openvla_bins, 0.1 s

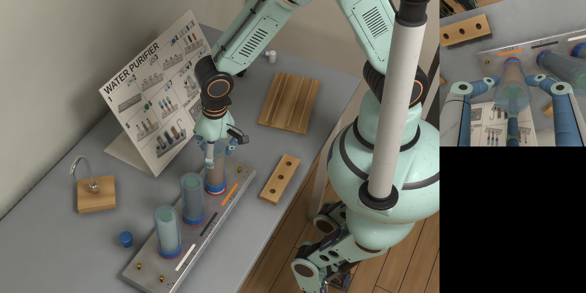R -12 17 1343, 0 66 75, -95 23 -21, 51, tips 0 -34 146, 28 17 146, -30 17 146. Base. Camera 1189, 0 -66 -75

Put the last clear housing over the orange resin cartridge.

128 129 129 128 128 128 65 128 128 128 128 128 128 128 128 128 128 128 128
